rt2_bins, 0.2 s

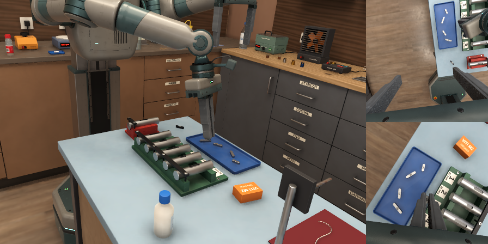R 797 32 79, 24 5 -97, 38 -92 4, 7. L 643 221 314, 0 0 -100, 0 -100 0, 128. Camera 1402 -497 451, -75 54 -39, 56 83 7

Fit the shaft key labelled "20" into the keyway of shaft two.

0 132 110 135 127 127 169 255 128 128 128 128 128 128 0
